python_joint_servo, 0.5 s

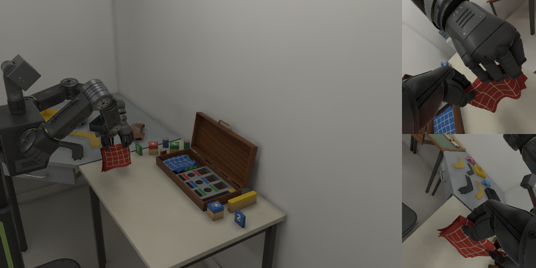R joints 135 17 -146 118 6 18 97, 405 -10 189, 0 0 -100, 0 100 0, 2, tips 13 36 102, 17 51 105, 4 50 104, -11 47 103, -24 49 92. L joints 98 29 -102 94 117 -49 -35, 495 -9 189, 0 0 -100, 0 100 0, 0, tips 14 -36 103, 17 -49 105, 3 -49 105, -11 -45 102, -23 -46 92. Torso joints 714. Base. Camera -118 -1635 1048, 50 76 -42, 84 -54 2
right.servo_j([2.364, 0.291, -2.555, 2.055, 0.111, 0.314, 1.689])
right.gripper.move(0.002)
right.move_thumb(0.013, 0.036, 0.102)
right.move_index(0.017, 0.051, 0.105)
right.move_middle(0.004, 0.050, 0.104)
right.move_ring(-0.011, 0.047, 0.103)
right.move_little(-0.024, 0.049, 0.092)
left.servo_j([1.715, 0.502, -1.787, 1.636, 2.042, -0.855, -0.616])
left.gripper.move(0.000)
left.move_thumb(0.014, -0.036, 0.103)
left.move_index(0.017, -0.049, 0.105)
left.move_middle(0.003, -0.049, 0.105)
left.move_ring(-0.011, -0.045, 0.102)
left.move_little(-0.023, -0.046, 0.092)
torso.move(0.714)
base.move(0.000, 0.000, 0.000)

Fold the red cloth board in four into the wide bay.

right.servo_j([2.358, 0.291, -2.556, 2.046, 0.110, 0.320, 1.687])
right.gripper.move(0.000)
right.move_thumb(0.014, 0.045, 0.098)
right.move_index(0.017, 0.043, 0.102)
right.move_middle(0.004, 0.047, 0.103)
right.move_ring(-0.011, 0.046, 0.103)
left.servo_j([1.711, 0.497, -1.786, 1.628, 2.044, -0.857, -0.620])
left.move_thumb(0.015, -0.048, 0.098)
left.move_index(0.017, -0.040, 0.102)
left.move_middle(0.003, -0.045, 0.103)
left.move_ring(-0.011, -0.044, 0.102)
base.move(0.062, -0.043, 0.000)
